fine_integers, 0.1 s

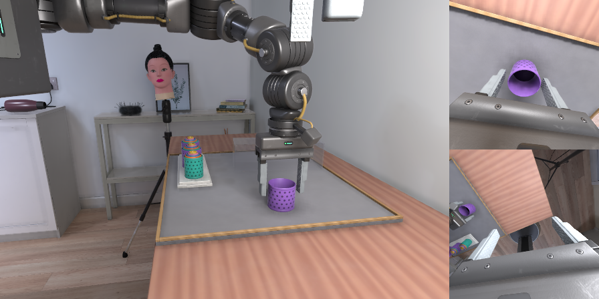R 574 -136 1134, 0 0 -100, 0 -100 0, 110. L 604 188 850, 0 0 -100, -98 -21 0, 74. Camera 517 -375 1094, -6 96 -27, 100 6 -1
57373,-13647,113430,31414,3,-3,11000,60441,18807,85023,-24473,19685,2,7429

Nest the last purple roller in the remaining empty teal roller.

57394,-13630,113418,31412,-11,-7,11000,60471,18796,84994,-24549,19593,11,5529
